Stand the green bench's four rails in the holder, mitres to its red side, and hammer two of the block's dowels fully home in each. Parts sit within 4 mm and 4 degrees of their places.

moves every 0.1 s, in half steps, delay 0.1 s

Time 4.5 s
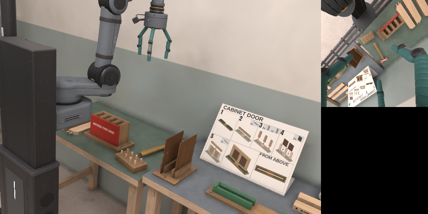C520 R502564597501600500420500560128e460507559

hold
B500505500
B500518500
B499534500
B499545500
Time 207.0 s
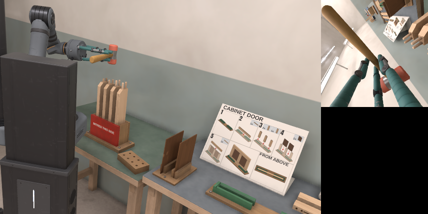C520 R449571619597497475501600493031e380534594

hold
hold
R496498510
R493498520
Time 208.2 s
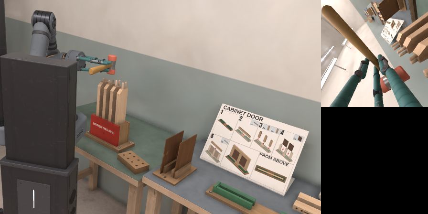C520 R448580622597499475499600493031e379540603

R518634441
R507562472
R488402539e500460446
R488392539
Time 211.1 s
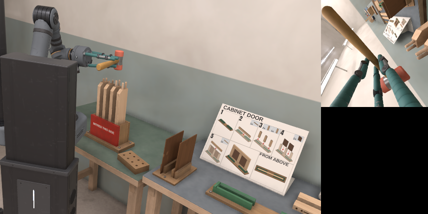C520 R458581612597496475503600494031e384536598

R487390533
R485384527
R503528486
R516638461
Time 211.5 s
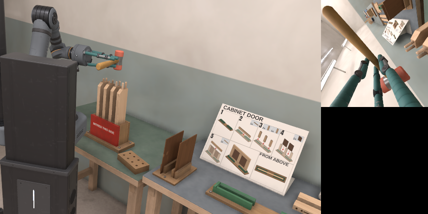C520 R457575613597500474498600494031e383533592

R505558486498500498500e501528530
R487400529e483460419
R481342537
R491404522
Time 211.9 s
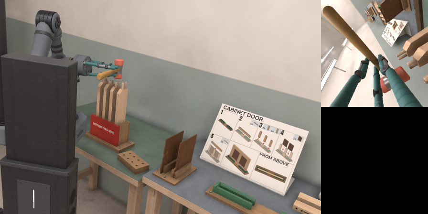C520 R458582612597497474501600492031e383537596

R498470512
hold
hold
hold
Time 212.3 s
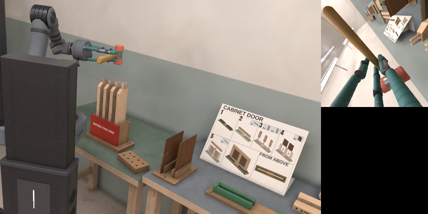C520 R457570615597497475501600493031e382533589

hold
hold
hold
R500502504
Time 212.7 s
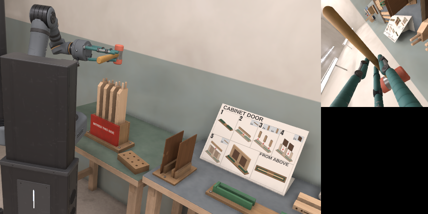C520 R457569615597497475501600493031e382533589

R500520506500500498500
R507590480
R516664447500500498500
R510606460
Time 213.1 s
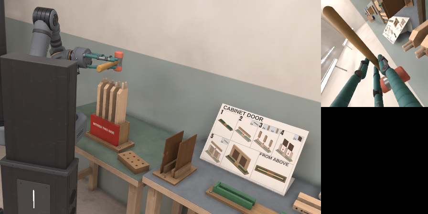C520 R458583612597495475503600494031e383536595

R495442518
R486370543
R498480500e495494480
R514624455e511562578
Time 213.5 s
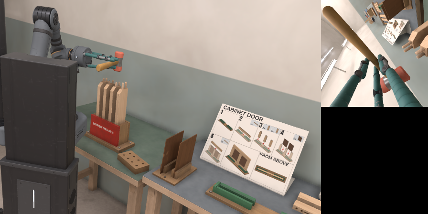C520 R457577614597499475500600494031e383535595

R509590470e508546554
R493434524e488472446
R486370543
R498486496
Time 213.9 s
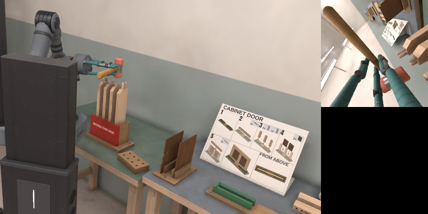C520 R458581613597498474500600493031e383539599

R514626455
R511584474e510544552
R491426524e488470446
R482348549e480436407
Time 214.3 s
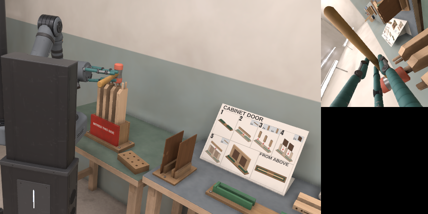C520 R459591610597494475504600493032e384544604

R489394530
R498462512
hold
hold
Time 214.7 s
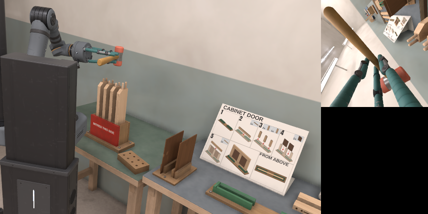C520 R457572616597496475502600493031e382535591

hold
hold
R508496494
R517492485
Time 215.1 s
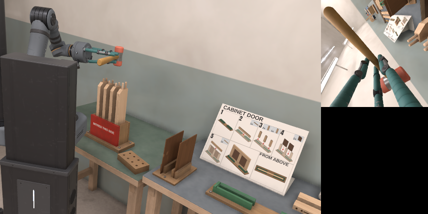C520 R457572616597496475502600493031e382535591

R527488473500500498500
R533486467
R529486471500502498500
R521490479
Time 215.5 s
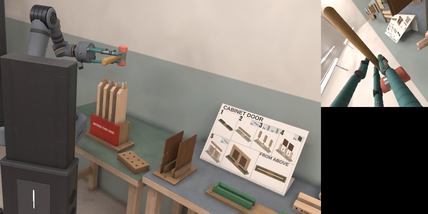C520 R463569610597495475503600493031e384533587

R510494490
R504510494
R509578476
R518648455
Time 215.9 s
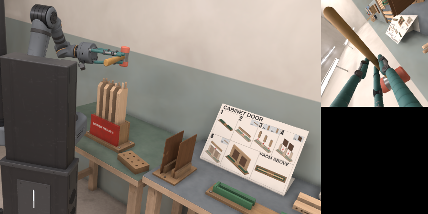C520 R466572607597495475504600493031e385533586

R515618463e527556569
R496466510e482494457
R481370537e458448400
R492460506e484482463
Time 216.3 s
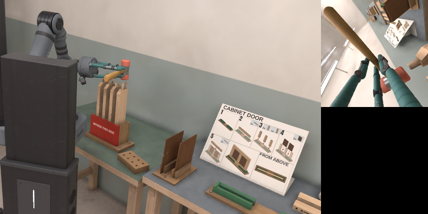C520 R467581605596495474503600492031e388539595

R515612467e529552567
R515594473e524548557
R491432520e480476455
R478350543e458434406
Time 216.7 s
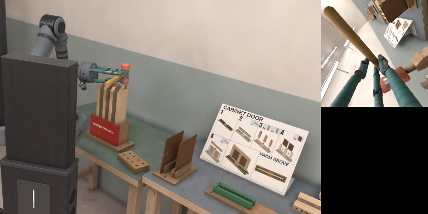C520 R468588603596493474505600492031e390543597

R483396525e476464441
R498464510
hold
R500498500
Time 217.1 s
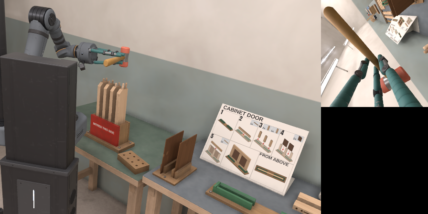C520 R466570608597495474503600492031e384534584

hold
hold
hold
hold
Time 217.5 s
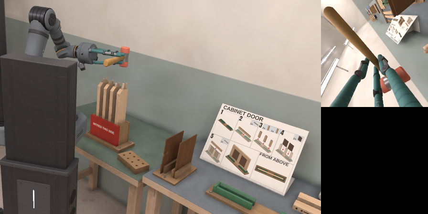C520 R465570608597495474503600492031e384534584

R506496512
R515508517500502498500
R515588481
R509670438
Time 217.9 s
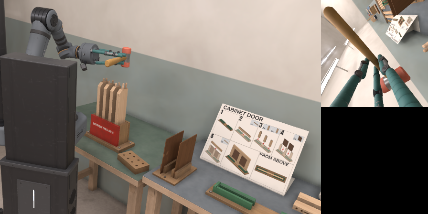C520 R467573609596494473504600493031e385535587

R500580462
R495410532
R496392542
R501540480e504516510
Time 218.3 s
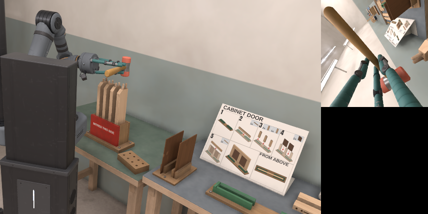C520 R468578608596496473502600492031e387538593

R504626446
R502516490
R496376552
R497438522
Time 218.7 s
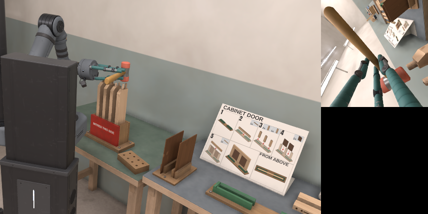C520 R468583606596494474504600491031e389542596

R502596456
R504608454
R499460516e489482472
R494356560e467440421
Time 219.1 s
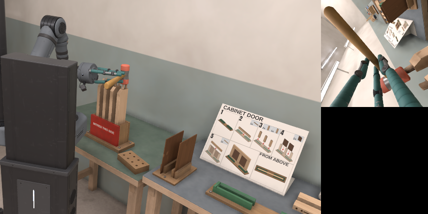C520 R468590603596492474506600493031e390544599

R494384544
R499456516
R502490504
hold
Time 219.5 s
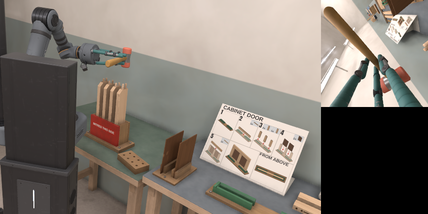C520 R467571610596494474504600492031e385535588

hold
R498492508
R498504508
R505586468
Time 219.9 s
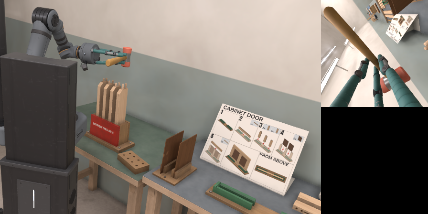C520 R467570611596494474504600492031e386535588

R513668421500498498500
R506580458
R492410540
R488388553
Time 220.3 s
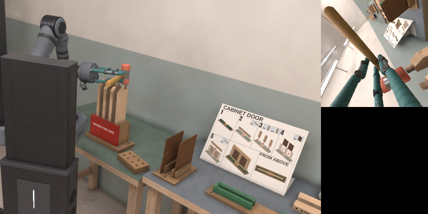C520 R469587604596492475506599491032e390543598

R501530480e504514506
R513630433e530562559
R505526484e508514512
R488376561e470446443
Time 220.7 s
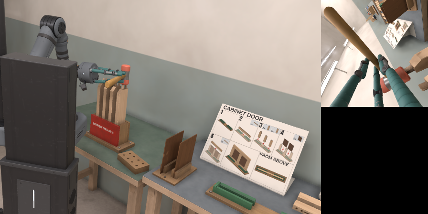C520 R469592602596491475508599494031e390544598

R489422536
R506584454
R513618437
R500482508
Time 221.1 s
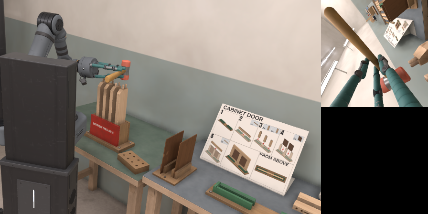C520 R469590602596492475506600492031e389540595

R487360571
R486374559
R497444522
R502486504
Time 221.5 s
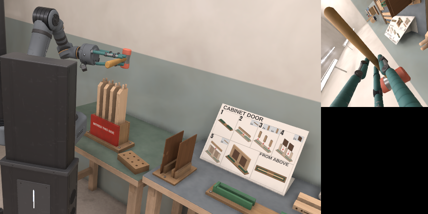C520 R467571612596495473503600492031e386535590

hold
hold
R502490504502500498500
R506498500502500496500
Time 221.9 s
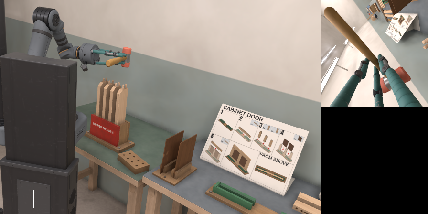C520 R467571612596493474505600492031e386535590

R508578460e515528531
R507666418500500498500e531566569
R502596450e518542537
R495426534
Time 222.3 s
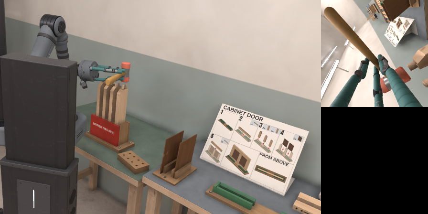C520 R469591602596489475509599492031e390543598

R494368560
R498494498
R505632432
R505572464e515538533
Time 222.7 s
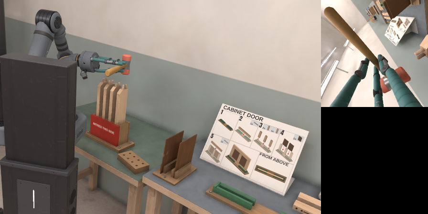C520 R468584605596492474507600494031e388538593

R498410544e478464451
R491344572e465438427
R494400544e482468461
hold
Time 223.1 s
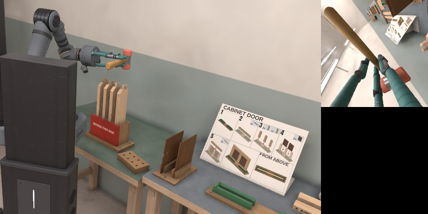C520 R468571612596494473504600493031e386536591

R502496502
hold
hold
hold
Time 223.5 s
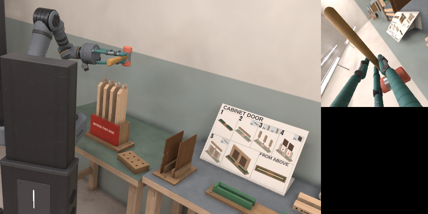C520 R468570612596492474506599492031e386536590

hold
R498502494
R495520482500502498500
R498592454
R503664426
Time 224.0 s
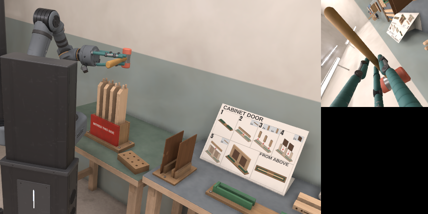C520 R467574610596491474507599493031e386536590

R502600452
R499436526e480470451
R496374554496504508500
R498492496
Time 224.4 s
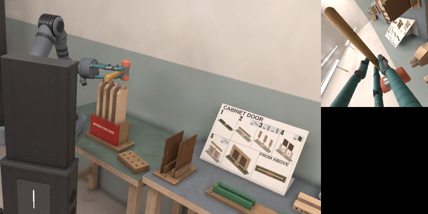C520 R468581607596492473506599491032e389542596

R504628442
R503558474
R498400542500502502500
R495348564
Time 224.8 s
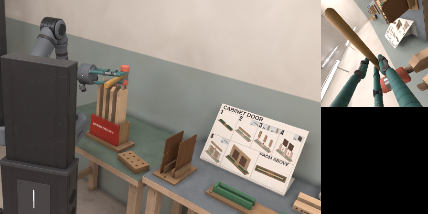C520 R468589603596491474507599491032e390545599

R495406536
hold
R502496502
hold
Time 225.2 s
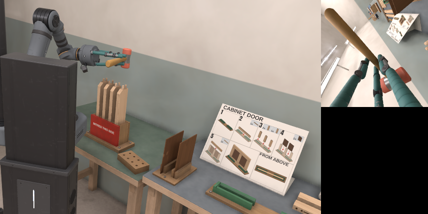C520 R467572610596492474506599492032e386536590

hold
R503582466502500496500e511532532
R507664430502500494500
R506618446500500496500
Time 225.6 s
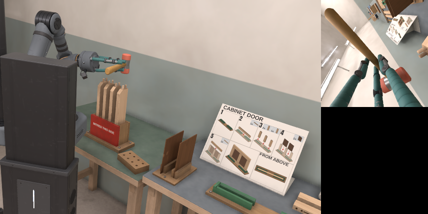C520 R468584606596489474509599493032e387539593

R497454518
R489352567
R490376552
R497452516
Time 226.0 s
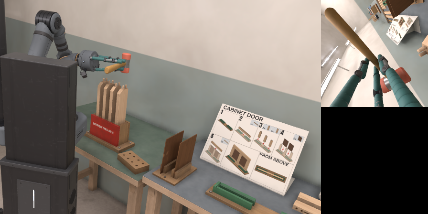C520 R467574610596492473506600493031e387539593

hold
hold
hold
R502496490502504500500
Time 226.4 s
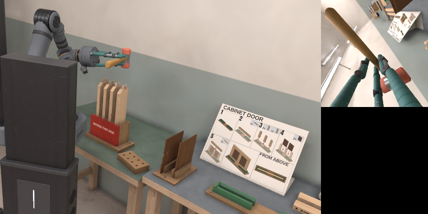C520 R467572611596489474509599492031e386537591

R507494480500506500500
R509494474500506500500
R505510470500504500500
R498582454500498498500e509528522
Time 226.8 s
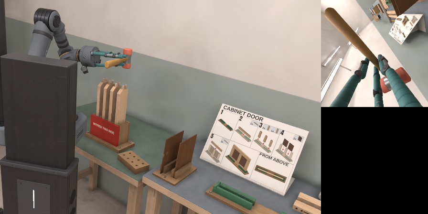C520 R468572606595490470508599492031e387536590

R492646440500492498500
R492608454498494500500
R497530486
R503454518498506506500
